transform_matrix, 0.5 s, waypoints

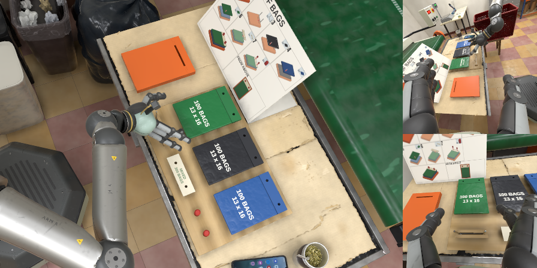R 584 -241 924, 85 -8 -53, -12 -99 -4, 101, tips 0 -60 145, 23 99 132, 0 59 146, -23 99 132. L 567 140 1128, 2 -91 -41, -93 14 -35, 126, tips 0 76 145, 23 -74 147, 0 -74 147, -23 -74 147. Base. Camera 281 -616 2013, 29 24 -93, 82 -55 12
right matrix: 0.521 -0.119 0.845 0.584 -0.097 -0.992 -0.079 -0.241 0.848 -0.041 -0.529 0.924; gripper: 0.101; thumb: 0.000 -0.060 0.145; index: 0.023 0.099 0.132; middle: 0.000 0.059 0.146; ring: -0.023 0.099 0.132
left matrix: -0.376 -0.927 0.020 0.567 -0.384 0.136 -0.913 0.140 0.844 -0.351 -0.407 1.128; gripper: 0.126; thumb: 0.000 0.076 0.145; index: 0.023 -0.074 0.147; middle: 0.000 -0.074 0.147; ring: -0.023 -0.074 0.147
base: 0.000 0.000 0.000

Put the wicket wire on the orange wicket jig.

right matrix: 0.488 -0.121 0.864 0.587 -0.083 -0.992 -0.092 -0.228 0.869 -0.027 -0.495 0.875; gripper: 0.102; index: 0.023 0.103 0.129; middle: 0.000 0.059 0.147; ring: -0.023 0.103 0.129
left matrix: -0.377 -0.926 0.021 0.567 -0.384 0.136 -0.913 0.139 0.843 -0.353 -0.407 1.128
